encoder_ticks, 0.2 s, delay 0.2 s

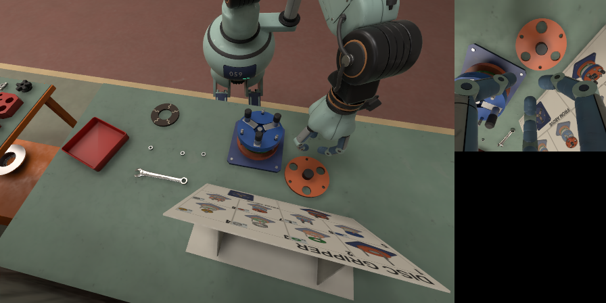R joints -16 30 73 -3 68 29, 545 156 164, 0 -1 -100, 98 -21 0, 31, tips 0 -29 145, 18 10 144, -18 11 144. Torso joints 224. Base. Camera 806 -47 614, -48 -2 -88, 1 100 -2
1865,2392,2874,2011,2822,2378,31,0,-29,145,18,10,144,-18,11,144,224,0,0,2048

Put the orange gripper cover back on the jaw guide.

1849,2455,2819,2010,2812,2394,45,0,-31,147,26,16,146,-27,15,146,224,0,0,2048
